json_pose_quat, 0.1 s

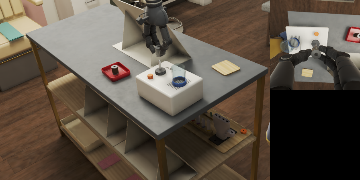R 636 133 211, 0 0 -100, 99 -15 0, 18, tips 0 -20 176, 15 20 178, -15 20 178. Base. Camera -237 979 844, 65 -52 -55, -68 -72 -14
{"arm": {"position": [0.636, 0.133, 0.211], "rotation": [0.000, -0.758, -0.652, 0.000], "gripper": 0.018, "thumb": [0.000, -0.020, 0.176], "index": [0.015, 0.020, 0.178], "middle": [-0.015, 0.020, 0.178]}, "base": [0.000, 0.000, 0.000]}

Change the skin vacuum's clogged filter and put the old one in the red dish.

{"arm": {"position": [0.637, 0.136, 0.203], "rotation": [0.001, -0.759, -0.651, -0.004], "gripper": 0.003, "thumb": [0.000, -0.002, 0.169], "index": [0.015, 0.006, 0.172], "middle": [-0.015, 0.006, 0.172]}}
